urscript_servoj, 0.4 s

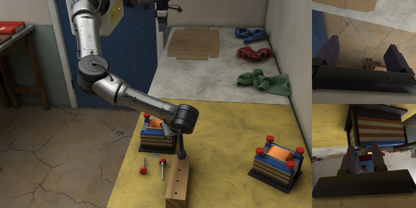R joints 33 67 -47 65 110 -99 -129, 392 -541 101, -32 59 -74, -88 -47 1, 31. L joints -19 62 7 144 63 -103 44, 262 364 179, 0 0 -100, 0 -100 0, 94. Torso joints 405. Base. Camera 488 -1437 793, -13 83 -54, 99 13 -4
servoj([0.5750, 1.1748, -0.8184, 1.1393, 1.9270, -1.7240, -2.2473]) # right
rq_move(171) # right
servoj([-0.3309, 1.0820, 0.1277, 2.5094, 1.1064, -1.8040, 0.7701]) # left
rq_move(0) # left
set_torso([0.405])
set_base([0.000, 0.000, 0.0000])

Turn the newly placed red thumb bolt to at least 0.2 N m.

servoj([0.6210, 1.1869, -0.8102, 1.1327, 1.9003, -1.7797, -2.2662]) # right
rq_move(158) # right
set_base([0.000, 0.000, 0.0001])
